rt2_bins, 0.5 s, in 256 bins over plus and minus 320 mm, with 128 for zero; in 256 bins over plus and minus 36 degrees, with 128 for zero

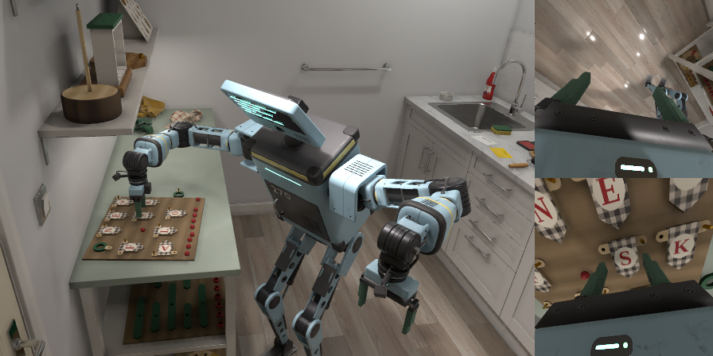R 477 -447 47, -1 -1 -100, -67 -74 1, 62. L 428 579 214, 0 0 -100, 0 -100 0, 110. Base. Camera 1192 918 977, -64 -61 -47, -71 71 4

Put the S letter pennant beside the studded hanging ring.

0 127 127 119 128 128 128 112 128 128 128 128 128 128 0 128 128 128
